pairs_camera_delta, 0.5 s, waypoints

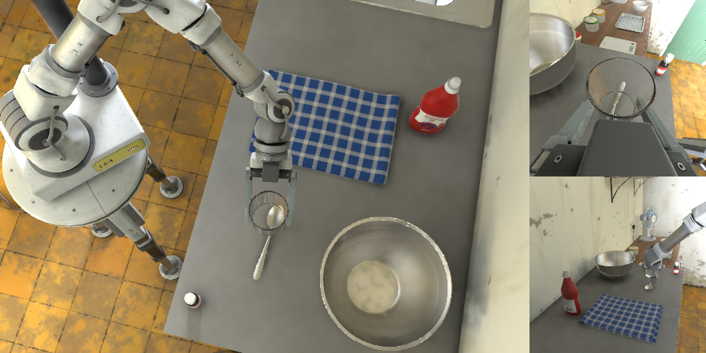R 8 86 1094, -4 92 39, -100 -5 2, 73. Camera 1174, 0 -30 -96

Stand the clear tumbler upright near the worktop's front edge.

position x=-114 y=+51 z=+27 rotation rx=-0.5 ry=+5.5 rz=+19.0 grip=-14
